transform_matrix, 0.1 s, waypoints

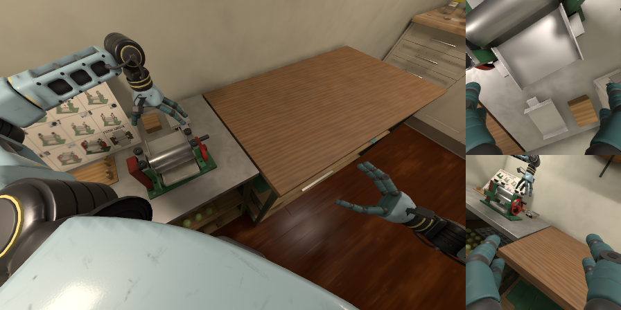R 420 -228 135, 26 97 -1, 86 -23 45, 112, tips 18 -65 131, 19 65 131, -19 65 131, -19 -65 131. L 397 425 168, -1 -1 -100, -40 91 0, 112, tips 19 84 120, 19 -84 120, -19 -85 120, -19 84 120. Base. Head 23 56. Camera 118 28 561, 51 22 -83, 39 -92 0
right matrix: -0.432 0.865 0.256 0.420 0.121 -0.226 0.967 -0.228 0.894 0.448 -0.007 0.135; gripper: 0.112; thumb: 0.018 -0.065 0.131; index: 0.019 0.065 0.131; middle: -0.019 0.065 0.131; ring: -0.019 -0.065 0.131
left matrix: -0.915 -0.404 -0.009 0.397 -0.404 0.915 -0.009 0.425 0.012 -0.004 -1.000 0.168; gripper: 0.112; thumb: 0.019 0.084 0.120; index: 0.019 -0.084 0.120; middle: -0.019 -0.085 0.120; ring: -0.019 0.084 0.120
base: 0.000 0.000 0.000
head: 0.398 0.979

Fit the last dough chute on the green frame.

right matrix: -0.425 0.868 0.256 0.420 0.115 -0.228 0.967 -0.229 0.898 0.440 -0.003 0.135
left matrix: -0.964 0.265 -0.002 0.446 0.265 0.964 -0.003 0.454 0.001 -0.003 -1.000 0.153
head: 0.388 0.979
